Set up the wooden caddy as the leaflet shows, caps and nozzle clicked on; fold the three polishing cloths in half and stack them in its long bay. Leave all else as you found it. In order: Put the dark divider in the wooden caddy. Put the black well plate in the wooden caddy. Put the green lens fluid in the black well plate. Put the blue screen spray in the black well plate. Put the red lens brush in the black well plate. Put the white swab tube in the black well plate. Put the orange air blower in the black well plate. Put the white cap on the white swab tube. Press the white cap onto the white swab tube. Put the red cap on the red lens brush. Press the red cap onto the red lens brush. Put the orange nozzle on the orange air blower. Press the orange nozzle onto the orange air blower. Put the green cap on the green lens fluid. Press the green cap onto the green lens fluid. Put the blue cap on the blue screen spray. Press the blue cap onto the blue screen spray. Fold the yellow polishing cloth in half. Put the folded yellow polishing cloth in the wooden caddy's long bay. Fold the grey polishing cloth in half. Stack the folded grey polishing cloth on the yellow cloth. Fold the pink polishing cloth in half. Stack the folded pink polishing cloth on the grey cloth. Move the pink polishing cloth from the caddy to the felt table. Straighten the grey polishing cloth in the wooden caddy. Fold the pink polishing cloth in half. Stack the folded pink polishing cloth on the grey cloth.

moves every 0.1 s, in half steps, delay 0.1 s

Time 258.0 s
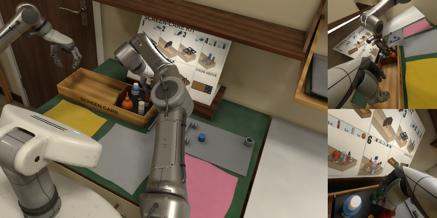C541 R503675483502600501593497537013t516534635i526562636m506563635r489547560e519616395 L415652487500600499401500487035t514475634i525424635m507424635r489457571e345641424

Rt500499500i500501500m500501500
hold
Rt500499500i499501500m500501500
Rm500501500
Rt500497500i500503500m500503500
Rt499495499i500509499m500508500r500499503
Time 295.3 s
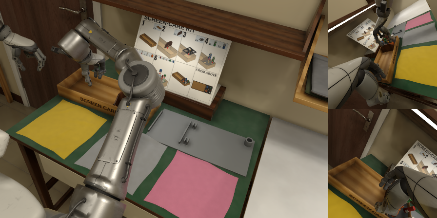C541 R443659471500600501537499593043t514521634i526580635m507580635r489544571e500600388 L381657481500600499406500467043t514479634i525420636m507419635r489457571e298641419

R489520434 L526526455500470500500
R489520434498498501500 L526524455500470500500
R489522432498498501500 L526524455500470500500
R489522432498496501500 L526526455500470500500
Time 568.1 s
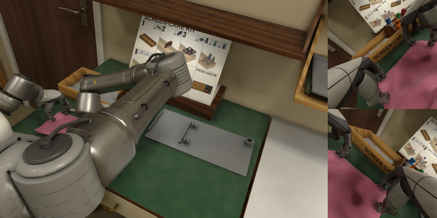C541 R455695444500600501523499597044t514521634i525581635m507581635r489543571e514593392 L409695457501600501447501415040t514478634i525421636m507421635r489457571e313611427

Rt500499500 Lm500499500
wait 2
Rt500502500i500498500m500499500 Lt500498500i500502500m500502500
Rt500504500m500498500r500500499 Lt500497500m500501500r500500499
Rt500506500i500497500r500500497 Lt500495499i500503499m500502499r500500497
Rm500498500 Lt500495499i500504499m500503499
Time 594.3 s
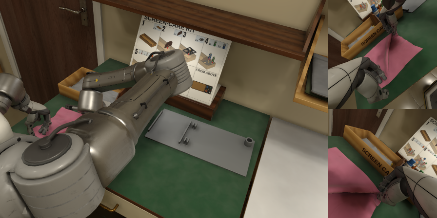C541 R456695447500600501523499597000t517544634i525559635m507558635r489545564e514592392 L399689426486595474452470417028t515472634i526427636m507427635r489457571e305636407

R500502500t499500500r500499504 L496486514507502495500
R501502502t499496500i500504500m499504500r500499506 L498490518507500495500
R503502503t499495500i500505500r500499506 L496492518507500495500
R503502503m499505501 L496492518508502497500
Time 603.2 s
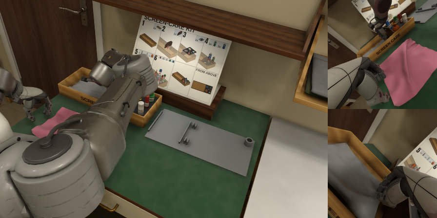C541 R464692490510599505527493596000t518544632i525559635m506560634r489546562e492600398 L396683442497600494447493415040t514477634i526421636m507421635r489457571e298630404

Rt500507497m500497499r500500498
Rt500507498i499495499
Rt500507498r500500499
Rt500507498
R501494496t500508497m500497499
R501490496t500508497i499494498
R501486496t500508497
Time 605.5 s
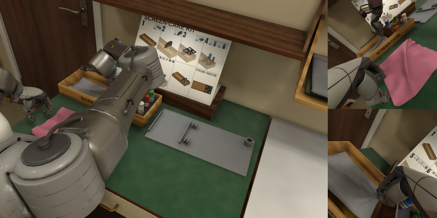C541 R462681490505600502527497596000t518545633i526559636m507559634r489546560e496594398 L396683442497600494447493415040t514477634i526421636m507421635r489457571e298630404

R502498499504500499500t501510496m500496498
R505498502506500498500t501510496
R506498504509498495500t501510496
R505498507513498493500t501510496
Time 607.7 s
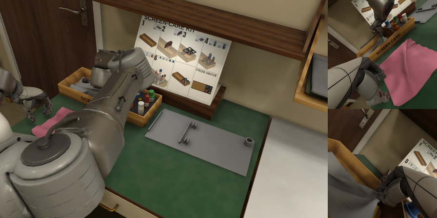C541 R467685500517594529524467591000t518545633i526559636m507559634r489546560e489597399 L396683442497600494447493415040t514477634i526421636m507421635r489457571e298630404

R501508497t501510496
R501508496t501510497
R501506496t501510497
R499504492t501510497
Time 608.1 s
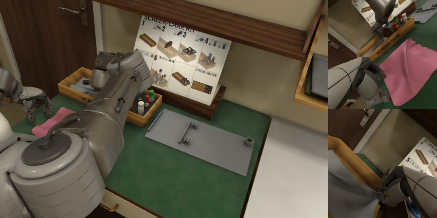C541 R467688500517594529524467591000t518545633i526558636m507559634r489546560e489599399 L396683442497600494447493415040t514477634i526421636m507421635r489457571e298630404

R498502488t501510496
R497500486t501510496
R495500485t501510496
R494502483t501510496
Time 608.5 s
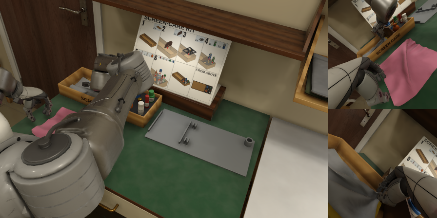C541 R466689498517594530524467591000t518545633i526559636m507559634r489546560e489598399 L396683442497600494447493415040t514477634i526421636m507421635r489457571e298630404

R494504483t501510496
R495504485498500501500t501510496
R495504485496500501500t501510497
R497504484494500502500t501510497
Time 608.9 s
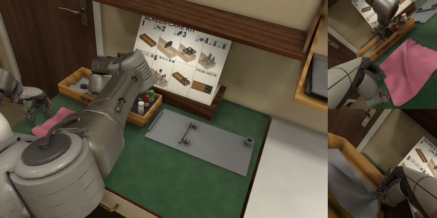C541 R465690496517594529524468592000t518545633i526558636m507558634r489546560e490598399 L396683442497600494447493415040t514477634i526421636m507421635r489457571e298630404

R497504486t501510497
R498502488497500503500t501510496
R497502491497500503500t501510496
R500500494496500501500t501510496
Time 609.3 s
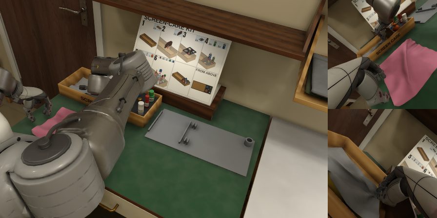C541 R464691493516595526525471592000t518545633i526559636m507559634r489546560e491598398 L396683442497600494447493415040t514477634i526421636m507421635r489457571e298630404

R501498496t501510496
Rt501510496
Rt501510496
Rt501509498
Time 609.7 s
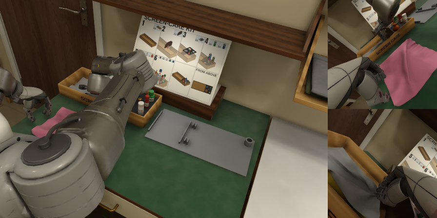C541 R464691493515596525524472593000t518545633i526558636m507558634r489546560e491598398 L396683442497600494447493415040t514477634i526421636m507421635r489457571e298630404

R503500497492500503500t500506498i498495498m499497499
R502500499487500507500t500505499i498496499m500498500
R503500501484500510500t500503499m500498500r500500501
R503500501484500510500t500503499i499497499m500499500r500499502
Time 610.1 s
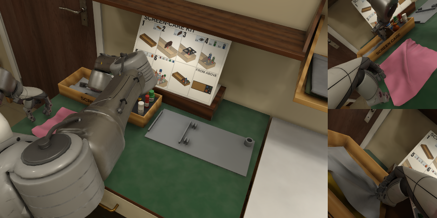C541 R464692493512598517526480595000t517544634i525558636m507559635r489546560e491599398 L396683442497600494447493415040t514477634i526421636m507421635r489457571e298630404

R504500501485500512500t500503499r500499503
R504502499485500512500t500503499r500499503
R504500499486500509500r500499503
R501500497489500506500
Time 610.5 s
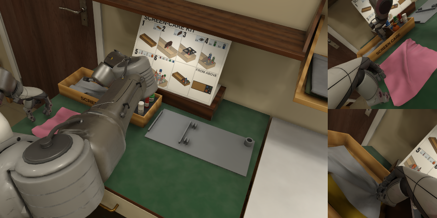C541 R464692493505600506527493596000t517543634i525558636m507559635r489545564e492602397 L396683442497600494447493415040t514477634i526421636m507421635r489457571e298630404

Rt500501500i500499500m500500499r500499502
R501500496498500501500t500499500i500501500m500501500r500499504
Rt499494500i500505500m500505500r500499506
Ri500506499
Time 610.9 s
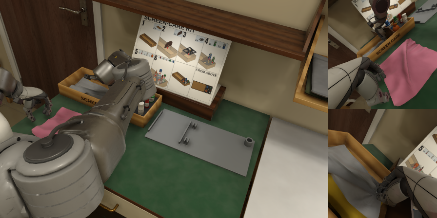C541 R464693493504600503527496596001t517542634i525559635m507560635r489543569e492603397 L396683442497600494447493415040t514477634i526421636m507421635r489457571e298630404

Rt499494501i500505500
Rt499495501i500502500m500502501
Rt499494501i500502501m500504501
R500498494t499494500i500501500m500502500
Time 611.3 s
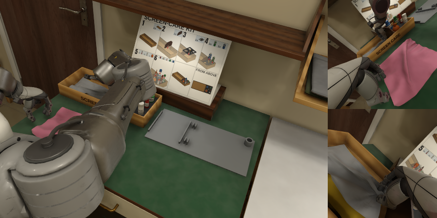C541 R464692493504600503527496596011t516537634i525564635m507564635r489543571e492603397 L396683442497600494447493415040t514477634i526421636m507421635r489457571e298630404

Rt499492500i500503500m500504500
Rm500502500
hold
Rt499495500i500502500m500502500
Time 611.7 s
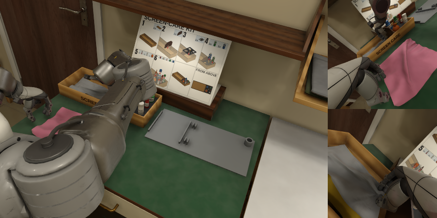C541 R464693493504600503527496596020t515531634i525567635m507567635r489543571e492603397 L396683442497600494447493415040t514477634i526421636m507421635r489457571e298630404

R501498496t499496500i500502500
Ri500503500m500503500
Ri500502500m500502500
R501498496t500498501
R501496496t500501500i500498500m500498500
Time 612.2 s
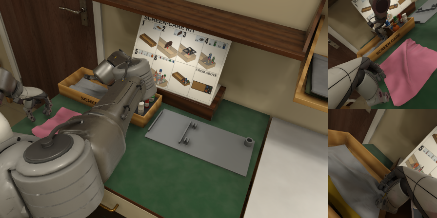C541 R464693493504600503527496596025t515529634i525570635m507570635r489543571e492603397 L396683442497600494447493415040t514477634i526421636m507421635r489457571e298630404

R501492496t500502500m500498500r500500498
R499486496498500501500
R496476495t500502500r500500498
R494468496497500503500t500501500m500501500
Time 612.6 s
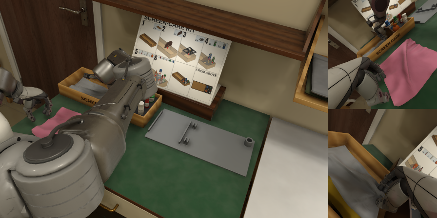C541 R463690493503600502527497596021t515531634i525568635m507568635r489543569e493601398 L396683442497600494447493415040t514477634i526421636m507421635r489457571e298630404

R492462496498500505500t500499500i500502500m500502500r500500501
R492462496498500505500t499496500i500506500m500506500r500500502
R492466496497500503500t500498500i500503500m500503500
R496474495t499496500i500505500m500505500
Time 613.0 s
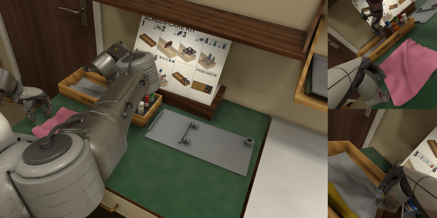C541 R462683492501600500527500596028t515529634i525572635m507573635r489543571e495597398 L396683442497600494447493415040t514477634i526421636m507421635r489457571e298630404

R496482495t499496500i500504500m500504500r500500501
R499490496
hold
hold
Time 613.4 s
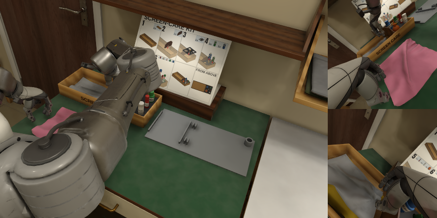C541 R461681492500600500527500596035t514525634i525576635m507576635r489543571e495596398 L396683442497600494447493415040t514477634i526421636m507421635r489457571e298630404

hold
R503506497
R507514495504500499500
R509522497506500498500
R509526497505500496500
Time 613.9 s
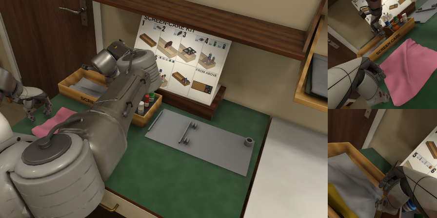C541 R462684492501600502527498596036t514525634i526576635m507577635r489543572e495597398 L396683442497600494447493415040t514477634i526421636m507421635r489457571e298630404

R505530496
R503526497499500498500
R503522497
R501518497
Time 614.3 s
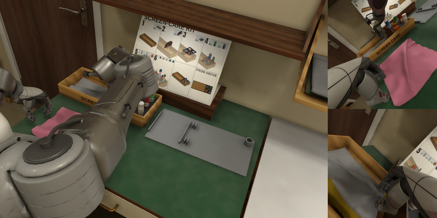C541 R463690492503600502527498596036t514525634i526576635m507577635r489543572e492601398 L396683442497600494447493415040t514477634i526421636m507421635r489457571e298630404

R501514496
R502508495t500498500i500502500m500502500
R501502496
R500500494
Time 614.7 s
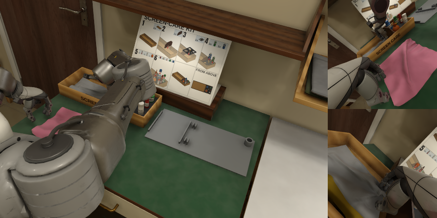C541 R463693492503600502527497596037t514524634i526578635m507578635r489543572e492603397 L396683442497600494447493415040t514477634i526421636m507421635r489457571e298630404

R499498492t499496500i500503500m500502500
R499498492i500502500
R499498492t499493501i500503500m500503500
R499498492t499495501m500502500
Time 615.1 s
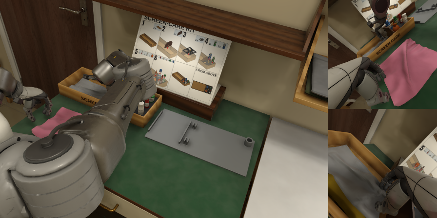C541 R463693492503600502527497596043t514521634i526580635m507580635r489543572e492603397 L396683442497600494447493415040t514477634i526421636m507421635r489457571e298630404

R499498492t499493500i500504500m500504500
Rt499496500i500501500m500501500
R499498492t499493500i500504500m500504500
R499498492t499495500i500502500m500502500
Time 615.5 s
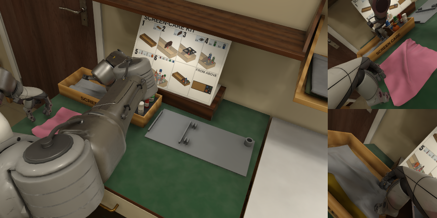C541 R462693491503600502527497596051t513517634i526583635m507583635r489543572e493602397 L396683442497600494447493415040t514477634i526421636m507421635r489457571e298630404

R499498492t499492500i500504500m500504500
R497498492i500503500
hold
Rm500501500
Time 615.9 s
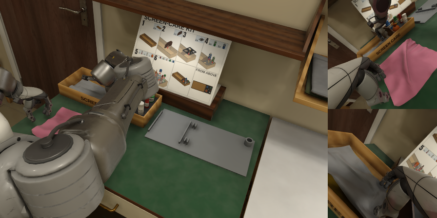C541 R462693490503600502527497596061t512511634i526587635m507587635r489543572e493601397 L396683442497600494447493415040t514477634i526421636m507421635r489457571e298630404

R501494497t500499500
R501488496t500503500i500498500m500499500r500500499
R499478496t500505500r500500498
R497468497499500503500r500500497
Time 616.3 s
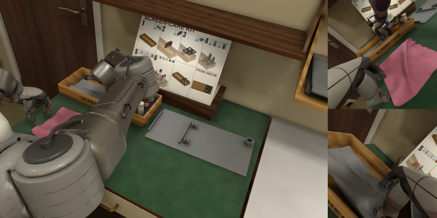C541 R462691490503600502527497596059t512511634i526587635m507587635r489543571e493601397 L396683442497600494447493415040t514477634i526421636m507421635r489457571e298630404

R494458496498500505500t500503500i500499500m500498500r500501497
R494452494496500506500t500501500i500499500m500499500r500500502
R492450490t501503500i500498500m500498500
R492452488r500500502
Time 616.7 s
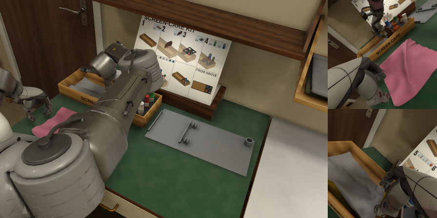C541 R460682489500600500527500596054t513515634i526585635m507585635r489543571e497594398 L396683442497600494447493415040t514477634i526421636m507421635r489457571e298630404

R496468489t500501500r500500501
Rt500501500i500499500
Rt500501500
hold
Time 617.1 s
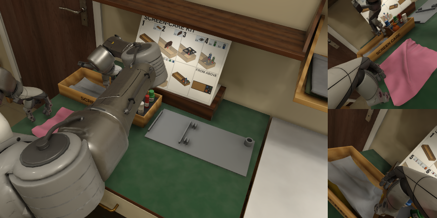C541 R459678488500600500527500596051t513517634i526584635m507584635r489543572e498591398 L396683442497600494447493415040t514477634i526421636m507421635r489457571e298630404

R501498496t500502500i500498500m500498500
R500490487t501505500i500496500m500495500
R501480478i500498500m500498500r500500499 L502498499
R502470470t500501500i500499500 L503498501502500499500
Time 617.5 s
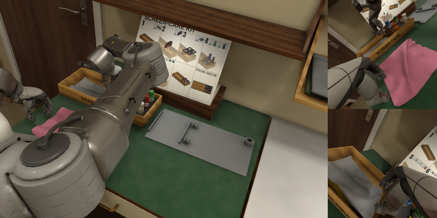C541 R459677487500600500527500596044t514520634i526581636m507581635r489543572e499590398 L396683443497600494447493415040t514477634i526421636m507421635r489457571e298630404

R500466460t500500499i500499500m500499500 L503498503
R499468449t500504499i500497499m500497499r500500499 L504498505502500499500
R498478439t500501500i500499500m500499500r500500501 L506500506504500499500
R492490429500498500500t500501500i500499500m500499500r500500501 L509500507
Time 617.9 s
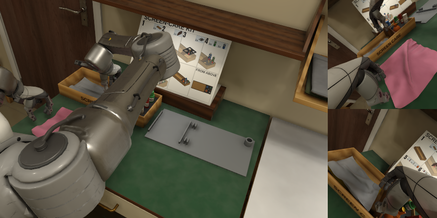C541 R459670477500600501527500596039t514523634i526579635m507579635r489543571e507580395 L397684444497600496447495415040t514477634i526421636m507421635r489457571e298631404

R489500421t500504500i500498500m500498500r500500498 L510502509504500499500
R488504417499496498500t500499500i500501500m500499500r500501500 L511502513
R490506417i500501500r500500501 L511502513503500497500
R486512420498498501500 L514502514e510502509
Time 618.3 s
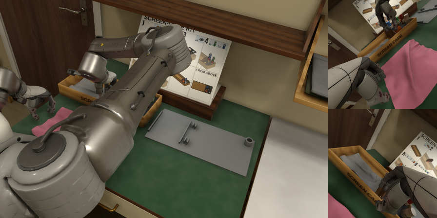C541 R456671461500600501525499597039t514523634i526579635m507578635r489544571e512575393 L399684447499600498447497415040t514477634i526421636m507421635r489457571e300633405

R487520426498498501500m500501500 L514504514504500499500
R486534437 L517508519
R486546448 L520512520504500499500
R486552454 L521512522
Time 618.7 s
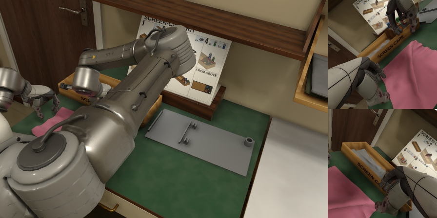C541 R454676449500600501524499597041t514522634i526579635m507579635r489543572e513576392 L402686451499600499447499415040t514477634i526421636m507421635r489457571e302634406

R485552459 L520512520
R487544464 L517512517501500497500
R490536472 L513512512
R495530480 L509512507504500499500
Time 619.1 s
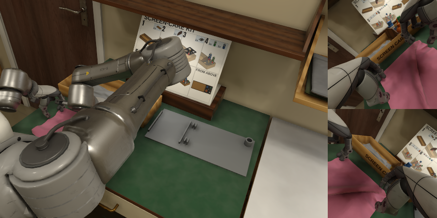C541 R450688441500600500524500597041t514522634i526579635m507579635r489543572e511585393 L406689456501600500447500415040t514477634i526421636m507421635r489457571e307637408

R497526486502500499500 L506516504
R499522492 L503518501
R500520494 L502516499
R501514497 L501512497
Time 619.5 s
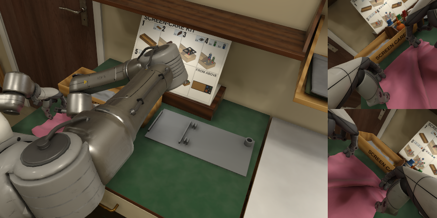C541 R450693439500600501524499597041t514522634i526579635m507579635r489543572e510590394 L407693457501600501447501415040t514477634i526421636m507421635r489457571e308640407

R501510497 L501510497
R501508497 L501508497
R499506498 L501504497
hold
